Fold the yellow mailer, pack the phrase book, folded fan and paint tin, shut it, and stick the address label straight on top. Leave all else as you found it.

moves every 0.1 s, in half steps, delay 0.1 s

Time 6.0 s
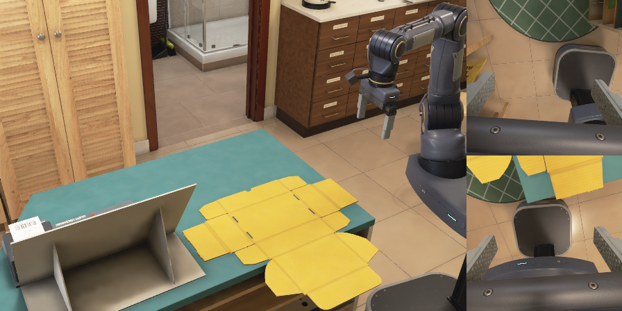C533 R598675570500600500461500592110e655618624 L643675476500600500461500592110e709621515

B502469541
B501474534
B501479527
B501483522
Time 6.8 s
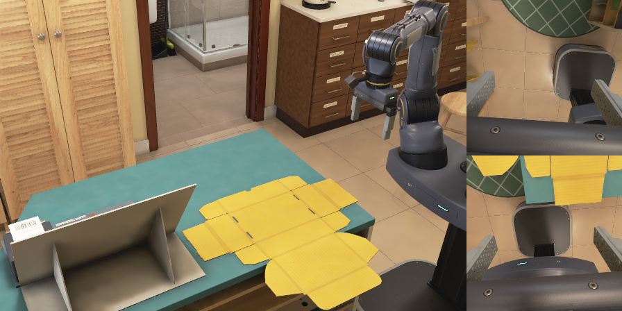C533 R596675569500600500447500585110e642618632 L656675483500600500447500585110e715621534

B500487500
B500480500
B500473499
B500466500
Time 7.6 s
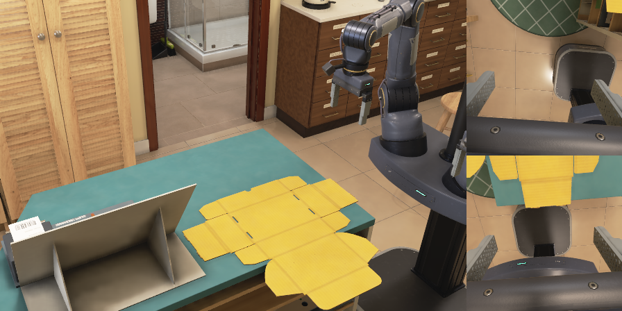C533 R581675593500600500447500585110e627618656 L641675507500600500447500585110e700621558

B500439500
B500436500
B500434500
B500432500
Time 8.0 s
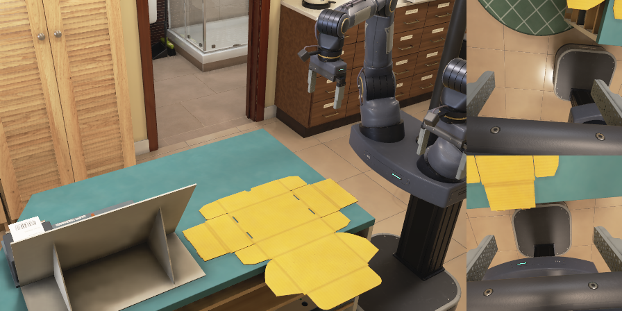C533 R568675614500600500447500585110e616618674 L628675528500600500447500585110e689621576

B500431500
B500428500
B500428500
B500431500
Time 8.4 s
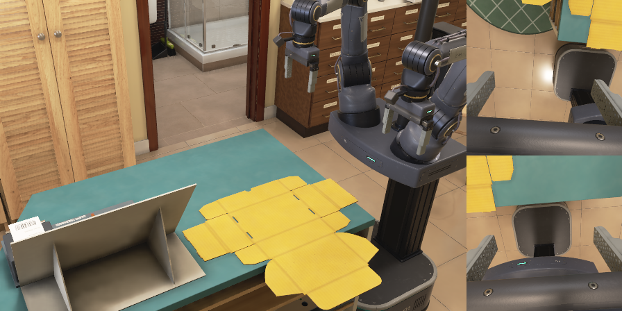C533 R552675640500600500447500585110e600618700 L611675554500600500447500585110e673621602

B500432500
B500433500
B500437500
B500442500
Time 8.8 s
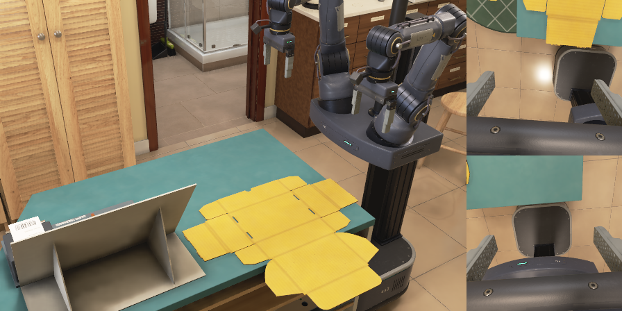C533 R536675666500600500447500585110e584618726 L596675580500600500447500585110e657621628

B500446500
B500450501
B500456500
B500461500
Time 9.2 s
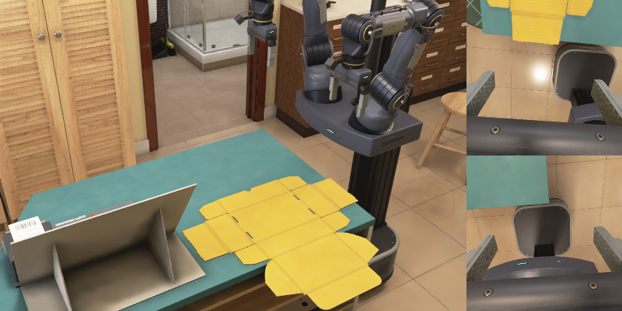C533 R524675685500600500447500585110e571618747 L584675600500600500447500585110e644621648

B500469500
B500475500
B500482500
B500488500
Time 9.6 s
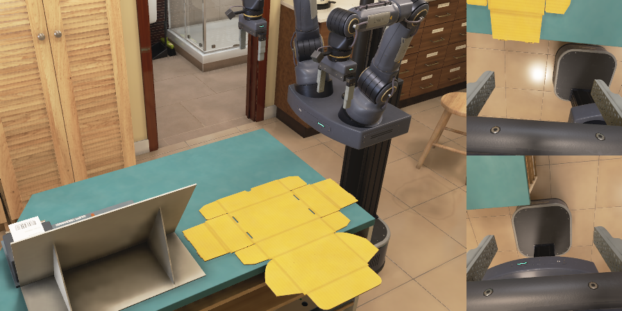C533 R517675697500600500447500585110e563618759 L576675611500600500447500585110e637621661

B500495501
B500497504
B501494510
B501488517
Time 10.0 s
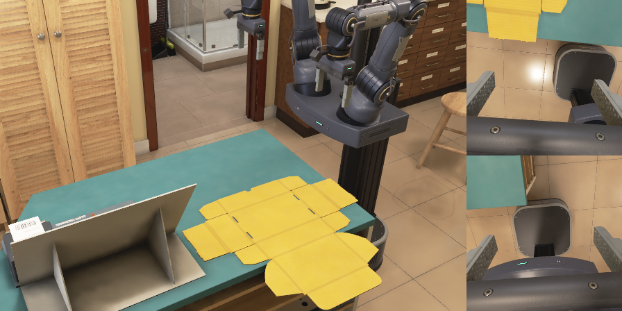C533 R516675697500600500446500584110e561618762 L577675612500600500446500584110e635621665

B501483523
B501478530
B501474537
B502469543
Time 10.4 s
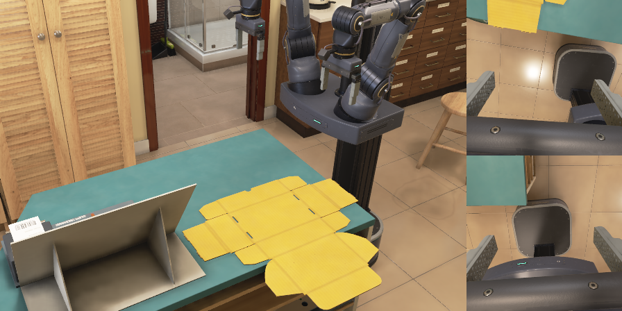C533 R515675697500600500440500580110e556618764 L582675616500600500440500580110e636621671

B502465549
B503461554
B503458558
B504454564
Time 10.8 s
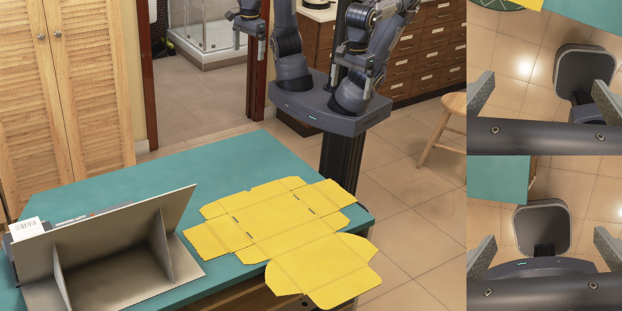C533 R514675694500600500427500568110e542618767 L594675627500600500427500568110e638621692

B504450569
B504449570
B505446575
B506444578
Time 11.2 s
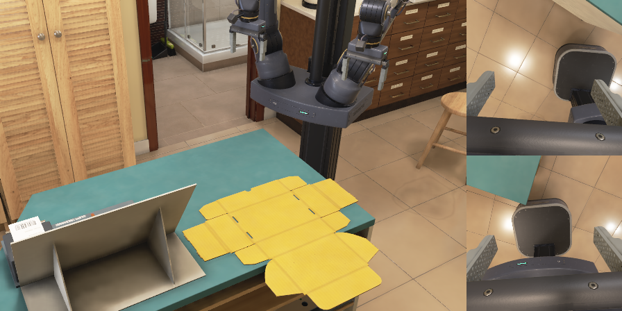C533 R513675691500600500415500553110e529618768 L605675640500600500415500553110e636621709

B506442581
B505442579
B505440582
B506440584
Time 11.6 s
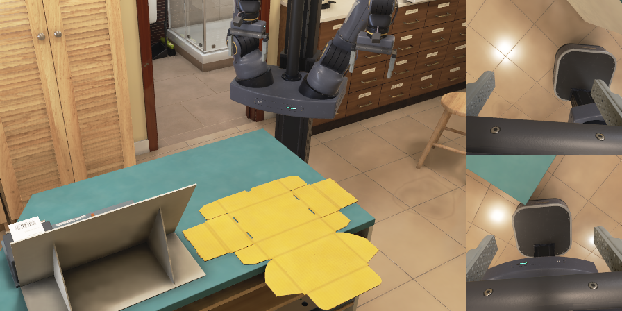C533 R513675687500600500404500528110e505618764 L615675663500600500404500528110e625621741

B507440585
B506440583
B506441581
B506442580
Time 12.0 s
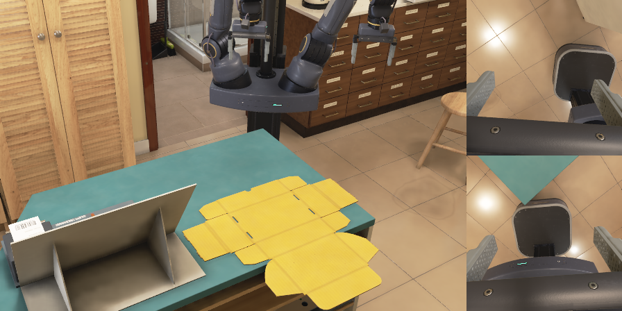C533 R514675683500600500400500505110e491618758 L619675683500600500400500505110e613621758

B505444578
B505446576
B505448572
B504451568
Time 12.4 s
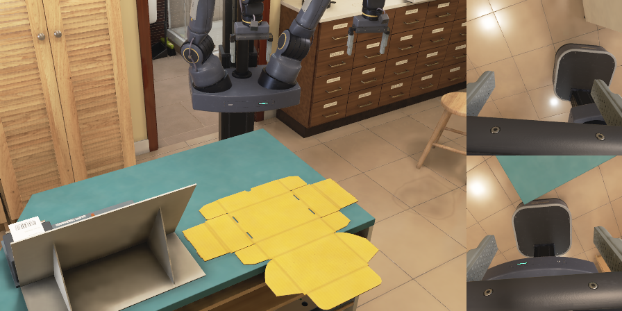C533 R516675680500600500402500482110e476618747 L618675704500600500402500481110e594621776

B504454564
B503457559
B503461553
B503465548
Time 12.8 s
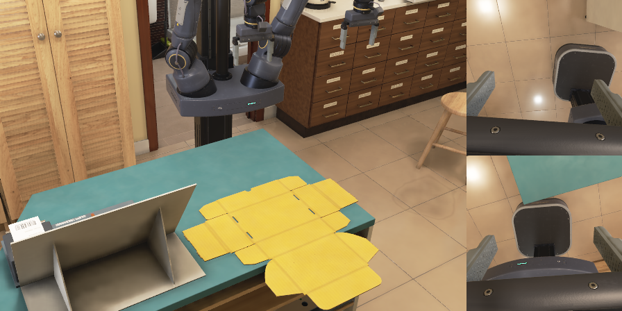C533 R518675677500600500408500461110e463618732 L612675723500600500408500461110e571621789

B502469543
B501473538
B501478532
B501482525
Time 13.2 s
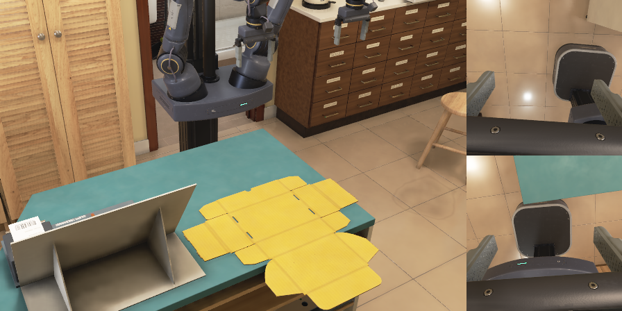C533 R520675676500600500413500452110e459618726 L608675732500600500413500451110e562621793

B501487518
B500491512
hold
B501494500
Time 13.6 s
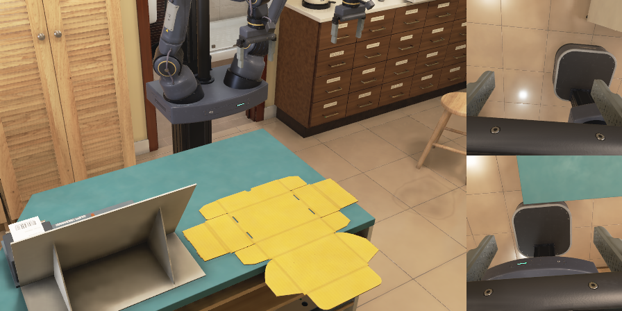C533 R520675675500600500415500447110e457618722 L606675735500600500415500447110e555621795

B502484498
B503472497
B504461496
B505451495
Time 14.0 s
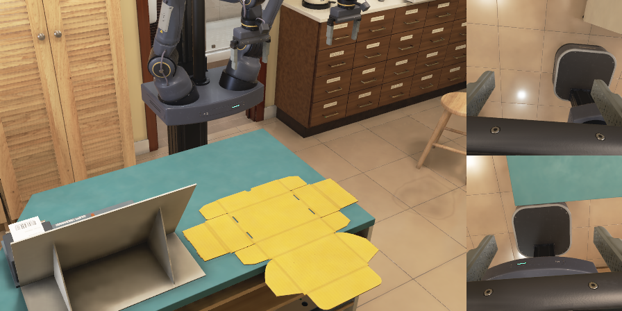C533 R513675670499600500415500448110e451618717 L599675729500600500415500448110e550621790

B505445495
B506439494
B506438494
B506437494
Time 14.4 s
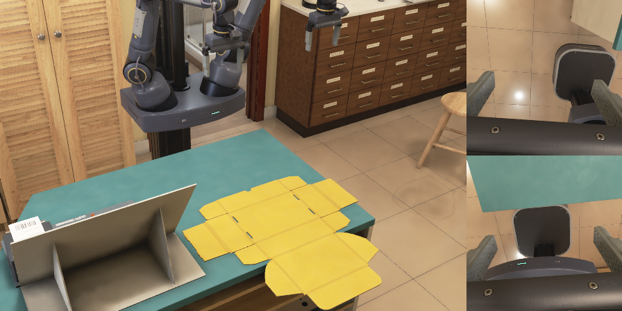C533 R488675651500600500414500450110e425618699 L575675709500600500414500449110e526621770

B506441494
B505448494
B504454495
B504463496
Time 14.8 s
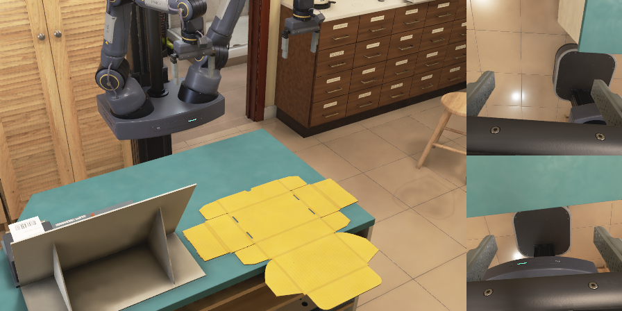C533 R467675637500600500413500451110e405618686 L555675693500600500413500451110e507621755

B503475498
B501487499
hold
hold
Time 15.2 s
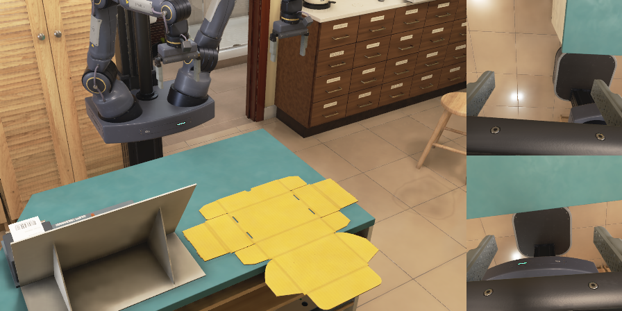C533 R460675632500600500413500451110e399618682 L548675688500600500413500451110e501621750

hold
hold
hold
hold
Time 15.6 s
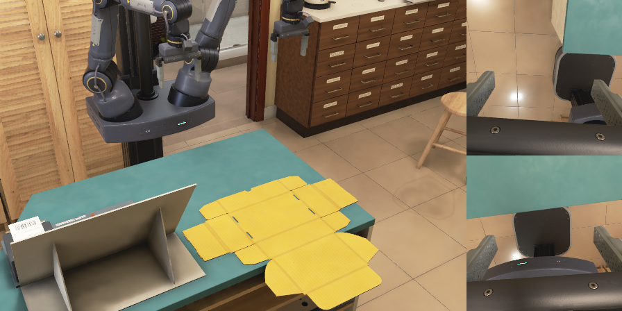C533 R461675633500600500413500451110e399618682 L549675688500600500413500451110e501621750

hold
B502500500
B511503500
B524507500
B535510499
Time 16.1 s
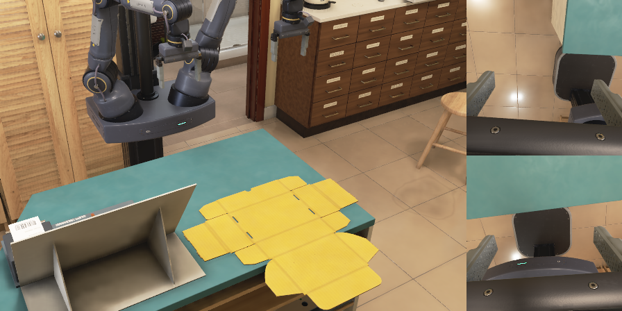C533 R461675632500600500413500451110e401618680 L550674688500600500413500451110e502621749

B536510499
B527507500
hold
hold
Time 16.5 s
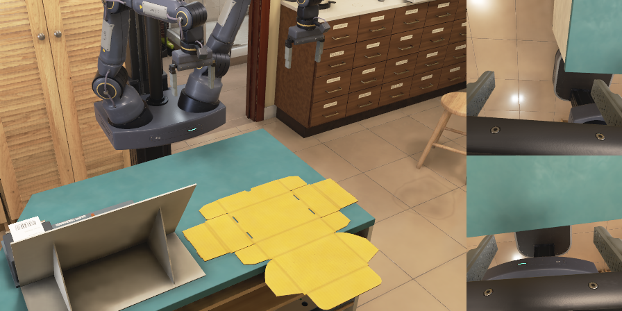C533 R473676619499600501413500452110e411618670 L562675675499600501413500451110e513621738

hold
hold
hold
hold
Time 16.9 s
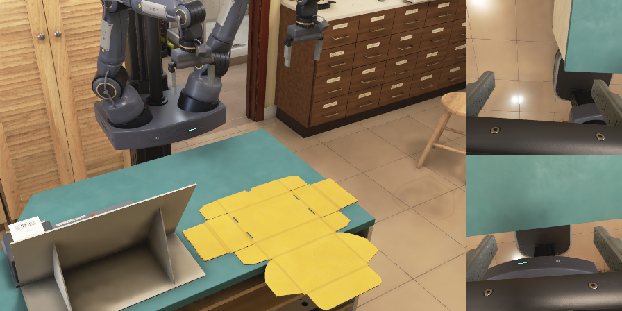C533 R472675621500600500413500452110e411618670 L561675676500600500413500451110e513621738

hold
hold
hold
hold
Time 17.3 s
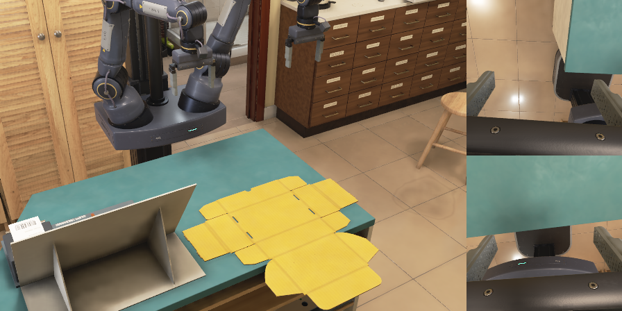C533 R472675621500600500413500452110e411618670 L561675676500600500413500451110e512621738

R516518480494500496500 L480510500499512498496
R537540460489500494496 L462524499498524496490
R553556445485498491500 L449532498498532496500
R563564434482498488494 L442538496500538496484
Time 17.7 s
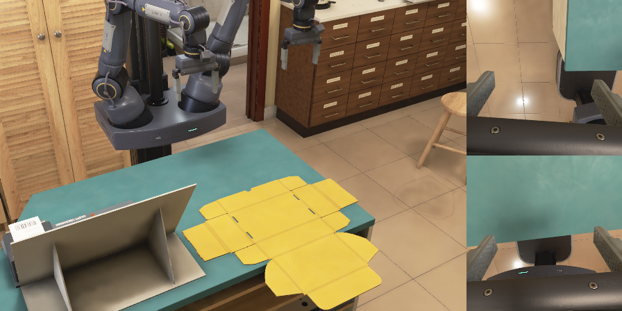C533 R478681615502600495413500451110e417621667 L555679676501600499407501462110e510620742

R566568431482500488500 L438540498500540494500
R569572427479500487495 L436542497498540494493
R569572427479498487500 L434542498498542494500
R568568430479498487500 L438540498498540496493
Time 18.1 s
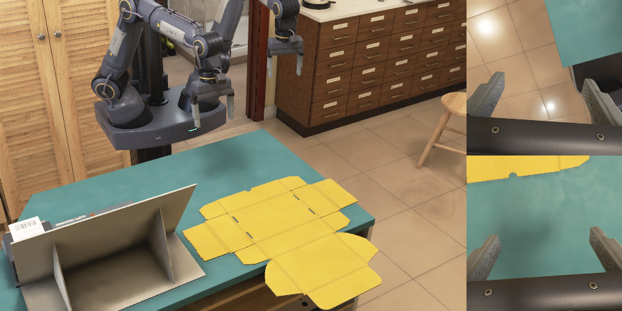C533 R493697599511598481413500451101e430628661 L542688675505600498400505492088e506620748

R568568430479498487500 L438540496498540496500
R567568428479498487496 L438540496498540496494
R569568427479498487500 L436542497498542496500
R569570427479500487500 L436542497498542494494
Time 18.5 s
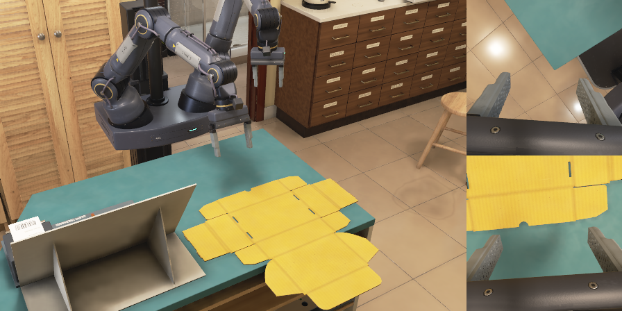C533 R506710585518593469414500450097e440636656 L531696674507600495402508519075e504620750

R561568435482500488500 L438540496498540494500
R552568443485498491500 L436542497498540496494
R538562456491498493500 L436542497498540496500
R525562468493500494497 L436542497498540494494
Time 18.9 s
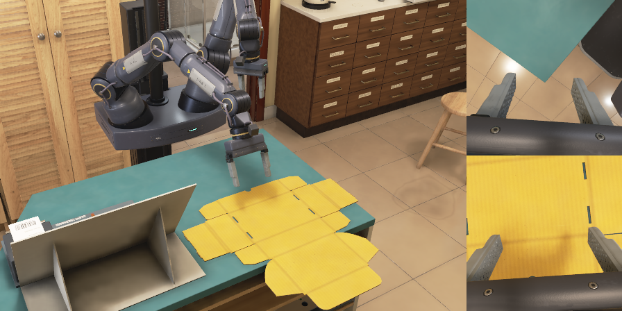C533 R521728570525587457414499449097e453655646 L515707673509599491415512552063e504620751

R517560473497500497497 L435542495500540494500
R513556479499500498497 L435542495500540496494
R505542487 L435548495498538496500
R501528497 L434554498498536496500
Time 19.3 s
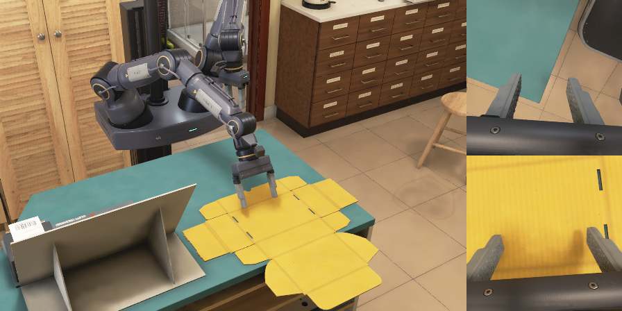C533 R525739564526586456414500449094e456664642 L503716672510599488433516573051e506620747

R498516501 L440562497499524498500
R498512501 L451564497500510500500
R498508501 L469544498
L489514500498500501500
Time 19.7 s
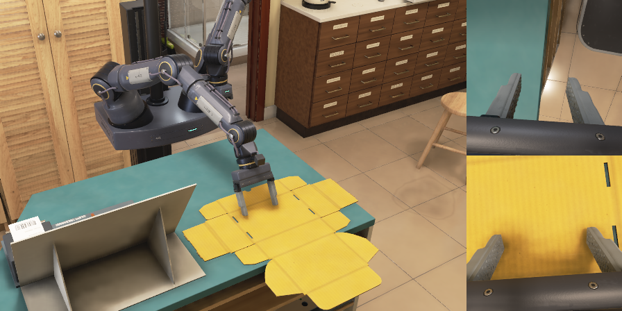C533 R525744564526586456414500449094e457667641 L491729671509599486448517584051e509620733

hold
hold
L498498501
hold
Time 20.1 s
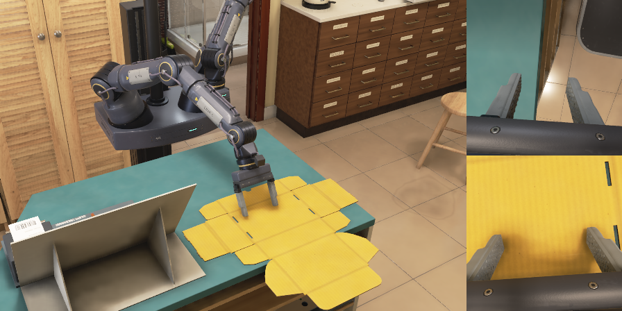C533 R525745564526586456414500449094e457667641 L490731671509598485448517584051e509620731

hold
L498496501
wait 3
R498508501
R496514502
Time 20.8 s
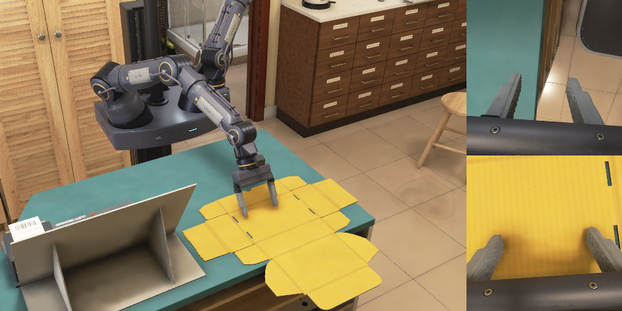C533 R525745564526586456414500449094e457667641 L490731671509598485448517584051e509620732

R493516509 L497500499
R485516521503498503500e503490512
R474516541509498505500e500474520
R464516554509498507500
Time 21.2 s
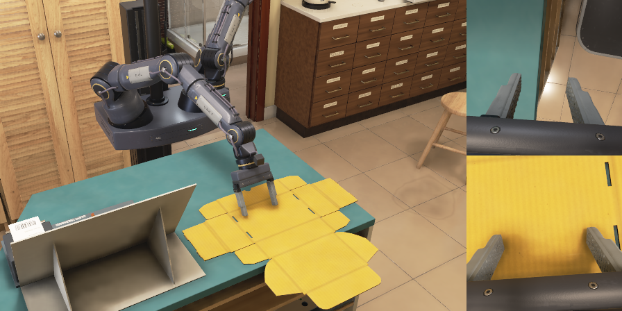C533 R524745565527585455414500448094e457665643 L490731671509598485448517584051e509620731

R459516563512498508500
R456518566512498508500
R457518568513498510500
R454518571515496509500
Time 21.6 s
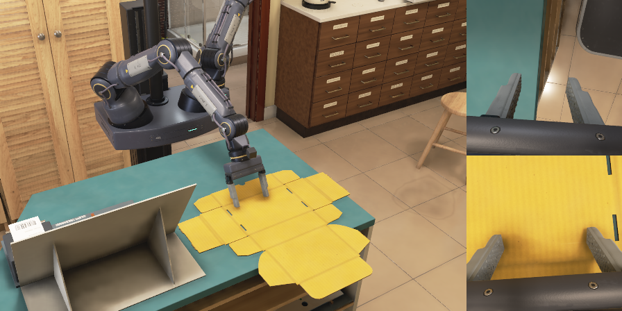C533 R518745576526588459415500447094e454655649 L489731671509598485448517584051e509620731

R454518571515496509500
R453518570513498510500
R454518571512500508500
R453518570513498510500
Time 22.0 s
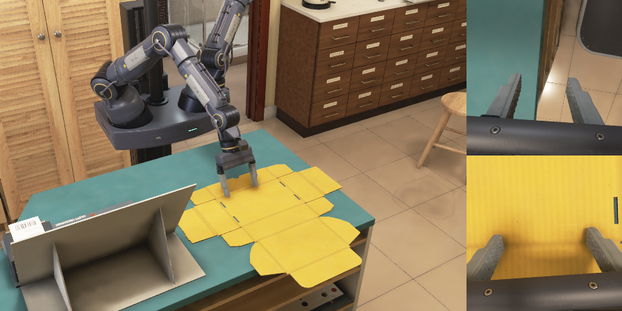C533 R510745590523591466417500445094e450646655 L489731671509598485448517584051e509620731

R452518572513498510500
R453518570512498508500
R455518569512498508500
R457518564512498508500
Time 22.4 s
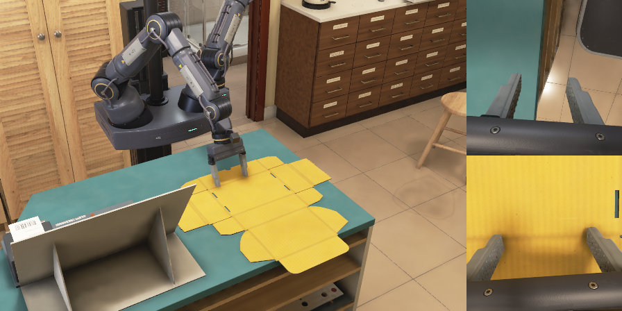C533 R502745603520594472418500443094e446639660 L489731671509598485448517584051e509620731

R460518560512498508500
R462514555510498509500
R479492526
R499470492503502503500
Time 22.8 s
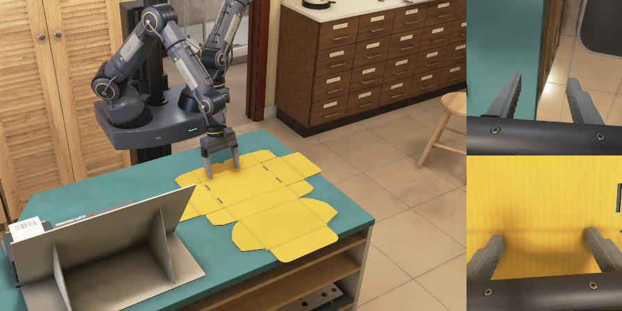C533 R495745614516596477419500442094e442634664 L489731671509598485448517584051e509620731

R526466448
R543482417502504499500
R548496404 L498500501
R551498400500504500500
